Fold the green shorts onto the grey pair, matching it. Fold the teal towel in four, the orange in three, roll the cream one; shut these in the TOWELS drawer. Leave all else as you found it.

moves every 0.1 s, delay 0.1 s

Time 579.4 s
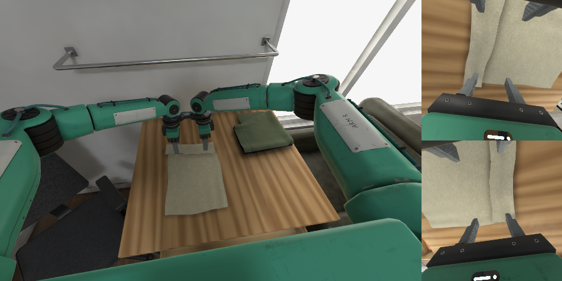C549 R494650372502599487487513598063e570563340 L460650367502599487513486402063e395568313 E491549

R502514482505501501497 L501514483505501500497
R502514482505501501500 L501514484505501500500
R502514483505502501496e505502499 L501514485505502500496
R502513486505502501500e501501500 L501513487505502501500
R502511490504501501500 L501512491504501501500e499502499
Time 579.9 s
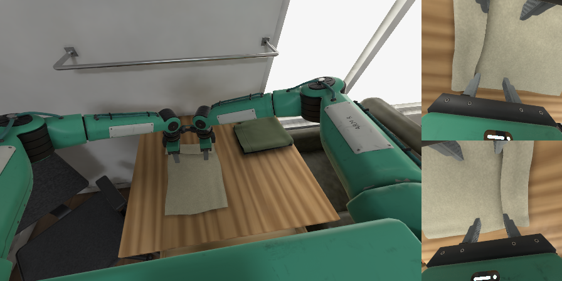C549 R495659362500600497490503599052e574564339 L460659358501600497510497401052e389571310 E491549

R501510494 L501510495
R501508497501500500500 L501508498501500500500
R500508499 L500507499
R500507499 L499507499
R500506499 L500506498
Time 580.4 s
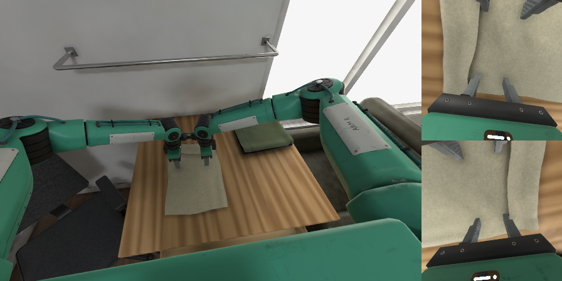C549 R495664360500600500491500600052e574566339 L460664357500600500509500400052e390572309 E491549

R500505499 L500506499
R501504499 L501504499
R501504499 L500503499
L500501499
L500501499
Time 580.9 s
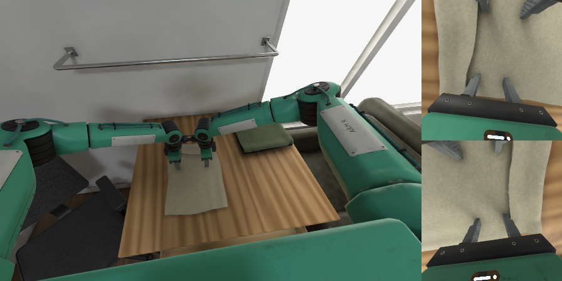C549 R495667360500600500490500600052e574568339 L460667357500600500509500400052e390574310 E491549

hold
R500500499
hold
R500501499 L500501499
L500502499
R500501499
hold
R500502499
hold
L500503499
hold
L500502499
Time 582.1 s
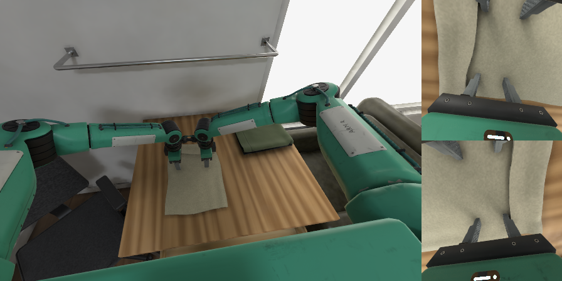C549 R495667361500600500490500600052e573568339 L460667357500600500509500400052e390574310 E491549

hold
R500501499
hold
hold
R500502499500500500494 L500502499500500500494
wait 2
R500501499
R500501499500500500493 L500502499500500500493
R500502499
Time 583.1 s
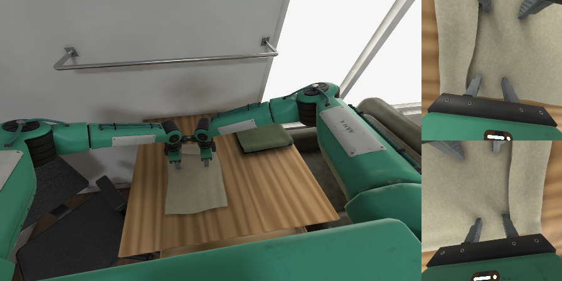C549 R495667361500600500490500600040e573568339 L460667357500600500509500400040e390574310 E491549

hold
L500503499
R500502499500500500494 L500503499500500500494
L500502499
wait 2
R501501499500500500494 L500503499500500500493
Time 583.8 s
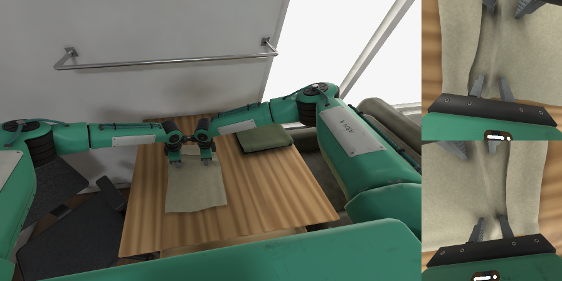C549 R495667361500600500491500600034e573568339 L460667357500600500509500400034e390574310 E491549

hold
R501502499 L500502499
hold
R500502499500500500493 L500502499500500500494
hold
hold
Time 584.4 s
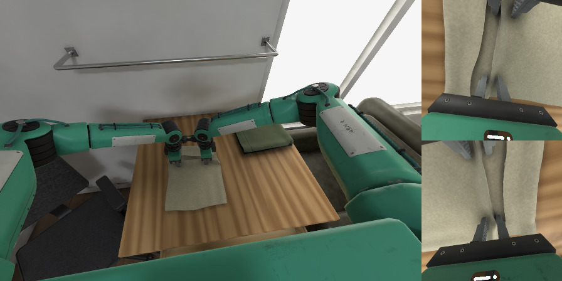C549 R495667361500600501491499600022e573568339 L460667357500600500510500400022e390574310 E491549

hold
R501502499499500500494 L500503499500500500493
hold
R501502499500500500500
L500502499
R501502499500500500493 L500502499500500500493
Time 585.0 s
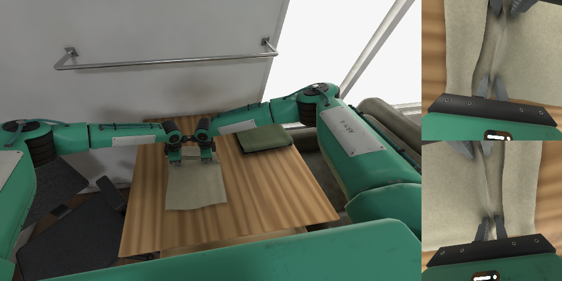C549 R495667361500600500491500600017e573568339 L460667357500600500510500400017e390574310 E491549

hold
hold
R501502499
R501502499500500500494 L500503498500500500496
hold
hold
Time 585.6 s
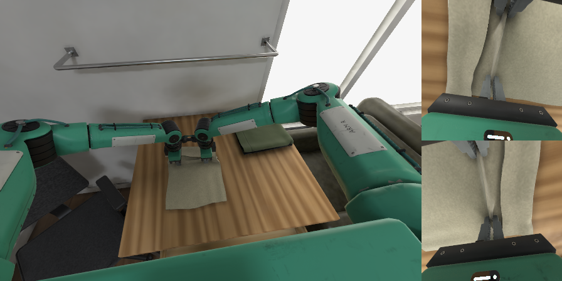C549 R495667361499600500491500600007e574568339 L460667357500600501510501400007e390574310 E491549

hold
hold
L500502499
hold
hold
L500503498
R501501499
R501502499
L500502498
hold
hold
hold
hold
L500503499
hold
hold
hold
L499502498
hold
hold
hold
L500503499
hold
hold
hold
L500502499
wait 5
L500503499
hold
hold
L500502499
hold
hold
hold
hold
L500503499
hold
hold
L500502499
hold
hold
hold
hold
L500503499
hold
hold
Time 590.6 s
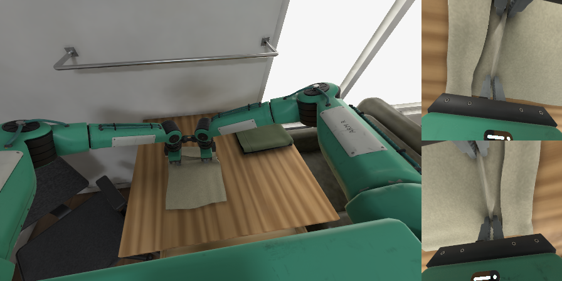C549 R495667361499600500491500600007e574568339 L460667357500600501510501400007e390574310 E491549

L500502499
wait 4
L500503499
hold
hold
R501497500 L500498499
R501491500500500499500 L499492499
R500485500 L499486499499500500500
R500480499 L500481499500501501490
R500476499502500500500 L500476499501500501500
R500472501503500500500 L500473500503500501500
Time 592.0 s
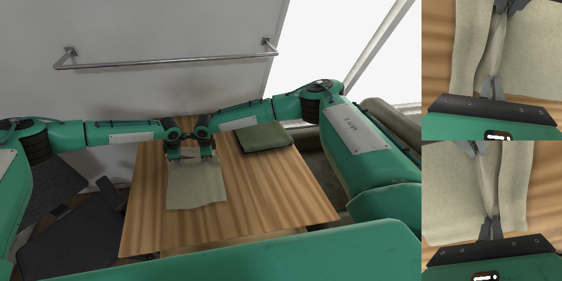C549 R495660360500600500491500600006e576563339 L460661357500600500509500400005e388570309 E491549

R499469502504500500500e503480501 L499469501504500500500e496482500
R499467503504500500500e502478501 L499467502504500500500
R499465502504500500500e504479499 L498465502505499501500e498490500
R499464502505499501500e505480499 L498464502505499501500e494481498
R499462503505499501500e505478498 L498462503505500500500e495477497
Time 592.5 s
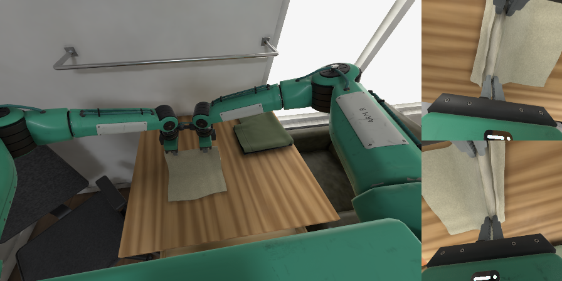C549 R494643362500600508490492599006e578551339 L460643358499600508510508401005e384560308 E491549

R499461503505500500500e501487499 L499461503505500500500e495477497
R498461503505500500500e503480497 L499462502505499501500e495481498
R498461504505499501500e502475497 L498460504505499501500e498480497
R498458506507499501500e502474496 L498459505506500501500e497479496
R498457506507500501500e503477495 L498457506507500501500e495477495
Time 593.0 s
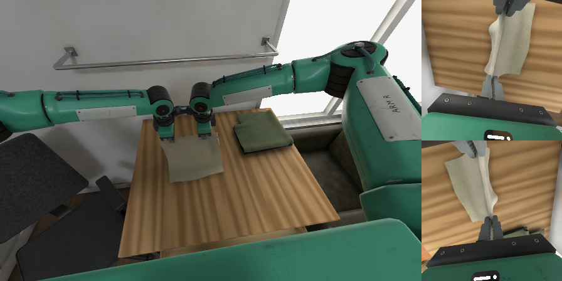C549 R493623364498598517489483598006e581539337 L459623361498599517511517402005e381548305 E491549

R498454507507500501490e502478495 L498454506508500501500
R498452507508500501500e502476494 L498452508508499501500
R497451508508500500500e501475493 L498451508508499501500
R497451509508499500500e500477493 L497450508508500501500
R496451509508499501500e500478493 L497451509508500501500
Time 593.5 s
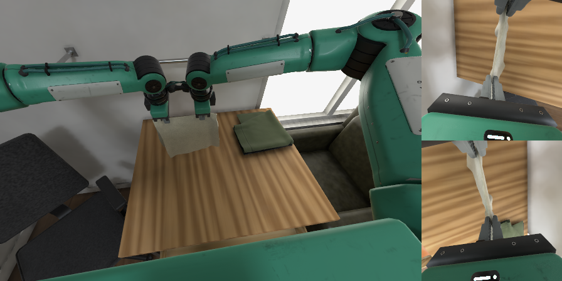C549 R491598369497595531489469594005e582526333 L457598365496595531511531406005e379535302 E491549

R497451509509500501500e500478492 L497451510508499501500
R497451509509500501500e499479492 L497452510509499502500
R497453509508499501500e499481492 L497453509509500502500
R497454509508499501500e498481492 L498454509508500501500
R497456510508500501500 L498457509507499501500
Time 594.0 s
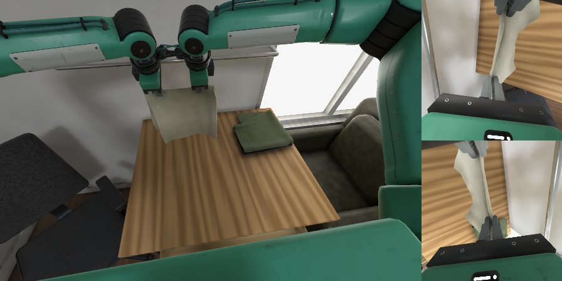C549 R490575374495590543489456589005e582516329 L456575370494590543510544411005e379525299 E491549

R497459511507500501500 L498459510507499501500
R497463511506500501500 L497462511506500501500
R497464512506500501500 L497463512506500501500
R497463513506500501500e494488495 L498463513506500501500
R497463513506499501500e493487494 L498463513506500501500
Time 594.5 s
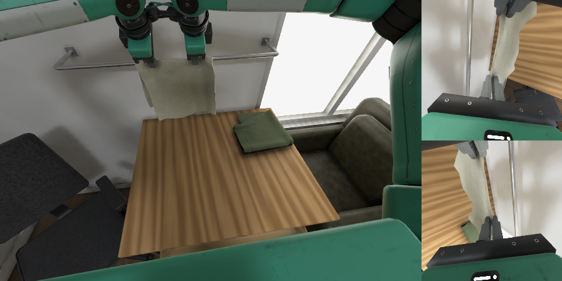C549 R488554380494584554489446584005e581509326 L454554376493584553510554416005e381518297 E491549

R497463513506499501500 L498463513506499500500
R497464513505500501500 L497464513506499500500e509488499
R497465513505500501500 L497466514505500501500e509488499
R497468513506499500500 L498468513505500501500e510490501
R497470512506499500500 L498469511505499501500e509491501
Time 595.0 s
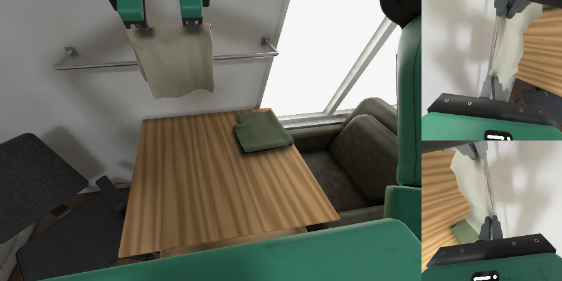C549 R486533389492578562489438578005e576501323 L453533385492579561510562422005e386510296 E491549

R498472510505500501500 L498472510505499501500
R498475509505500501500 L498475509505500501500
R498479508504500501500 L499479508505500501500
R499484506504500501500 L499483506504500500500
R500490503 L500490502503500500500
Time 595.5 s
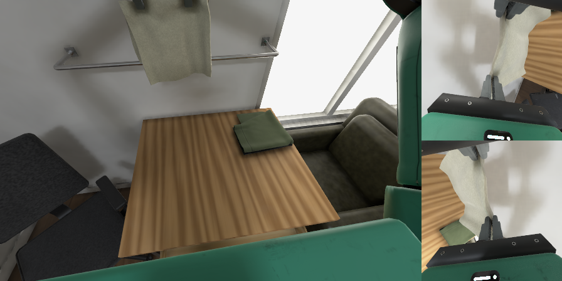C549 R485520395491573567490432573005e573499321 L451520390490573567510568427005e390506296 E491549

hold
hold
R500499498 L500499499
hold
hold
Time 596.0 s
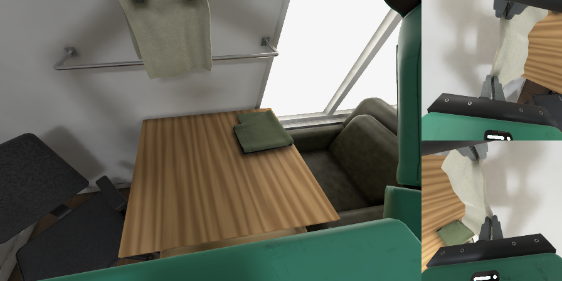C549 R485519395491572569490431571005e573498321 L451519391490572568510569428005e389506295 E491549

hold
hold
hold
hold
hold
